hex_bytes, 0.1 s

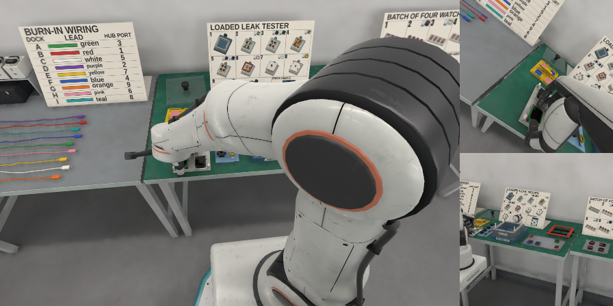R -164 660 437, 0 100 -5, -11 5 99, 21, tips 25 37 155, 24 95 157, 9 64 89, -15 61 80, -31 60 72. Base. Head -6 54. Camera 673, 0 81 59, 100 0 0

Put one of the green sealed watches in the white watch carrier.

80180980C800800800F46800800800800800800800800800800800800800800800800800800800800
